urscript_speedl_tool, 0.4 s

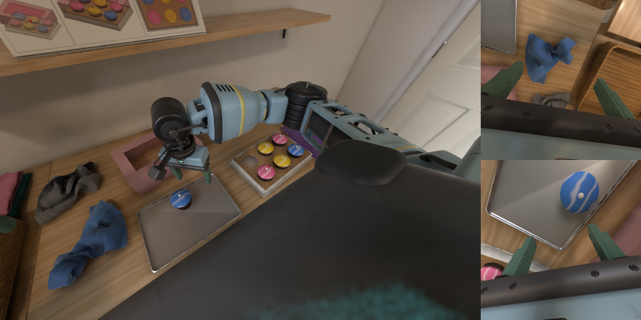R -141 405 270, 0 100 0, -99 0 17, 81. L -417 255 48, 0 100 0, -81 0 -58, 110. Base. Head -35 50. Camera 511, 0 77 64, 100 0 0

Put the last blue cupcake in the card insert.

speedl(in_tool([0.098, 0.091, 0.033, 0.00, 0.00, 0.04]), a=5) # right
rq_move(68) # right
speedl(in_tool([0.000, 0.000, 0.000, 0.00, 0.00, 0.00]), a=5) # left
rq_move(0) # left
set_base([0.000, 0.000, 0.000])
set_head([0.00, 0.00])
